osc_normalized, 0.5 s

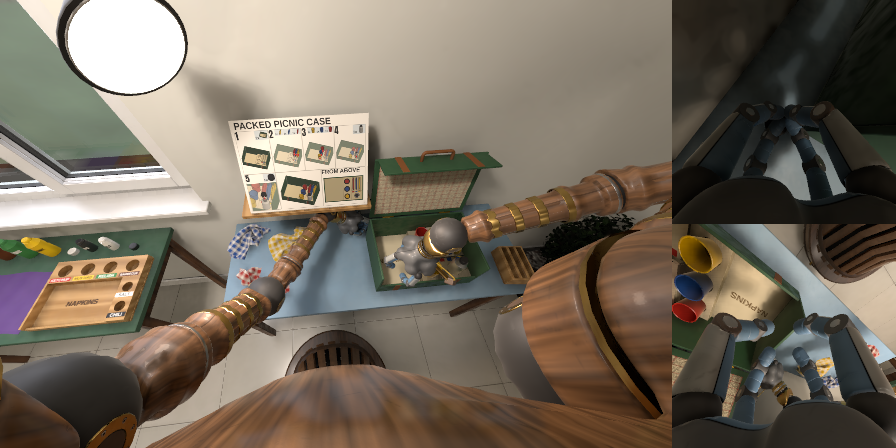R 371 -280 268, 14 10 -98, 15 98 12, 46, tips 0 -33 179, 32 0 179, 0 33 179, -32 0 178. L 686 -226 47, 16 -66 -73, -25 -75 62, 3, tips 0 13 178, 12 0 178, -1 -10 177, -13 1 179. Base. Camera 105 -13 1006, 53 -7 -84, -13 -99 0

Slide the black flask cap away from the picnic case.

[0.000, 0.000, 0.000, 0.000, 0.000, 0.000, 0.53, 0.000, 0.000, 0.000, 0.000, 0.000, 0.000, 0.000, 0.000, 0.000, 0.000, 0.000, 0.000, 0.001, -0.010, -0.035, 0.000, 0.000, 0.000, 1.00, 0.000, 0.000, 0.000, 0.000, 0.000, 0.000, -0.002, -0.006, -0.004, -0.001, 0.006, 0.000, 0.000, 0.000, 0.000]
